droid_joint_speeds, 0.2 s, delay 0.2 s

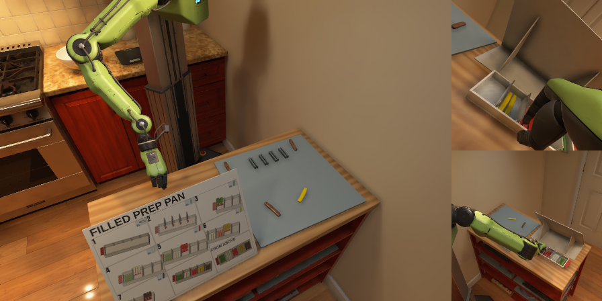R joints -43 62 89 -28 85, 273 -564 89, 1 -9 -100, 81 -58 6, 4, tips 15 33 124, 15 61 125, 7 43 74, -10 40 66. Torso joints 897. Base. Camera 766 -977 830, -35 63 -69, 88 47 -1

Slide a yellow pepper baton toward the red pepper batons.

[0.02, -0.01, 0.00, -0.01, -0.02, 0.96, 0.000, 0.000, 0.000, 0.000, 0.000, 0.000, 0.000, 0.000, 0.000, 0.000, 0.000, 0.000, 0.000, 0.000, 0.000, 0.00]
